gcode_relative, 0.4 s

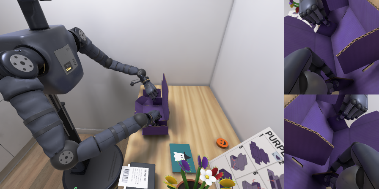R 557 -43 44, 49 12 -86, 6 98 17, 0, tips 15 41 123, 17 52 124, 6 45 63, -10 43 56, -22 42 51. L 548 186 50, 49 -7 -87, -15 98 -16, 0, tips 15 -42 122, 17 -54 123, 7 -44 68, -10 -40 60, -21 -40 54. Base. Camera 520 -613 660, -6 82 -57, 100 5 -4

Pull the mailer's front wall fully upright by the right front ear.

T1 M100 (thumb) -4.5 -10.2 6.1
T1 M100 (index) -2.5 11.2 7.4
T2 G91 G1 X-4.7 Y-3.0 Z-6.6 A0.2 B-0.7 C0.0 S0.0
T2 M100 (middle) 0.1 -0.2 -3.2
T2 M100 (ring) 0.2 -0.9 -2.8
T2 M100 (little) -0.5 -0.6 -2.4
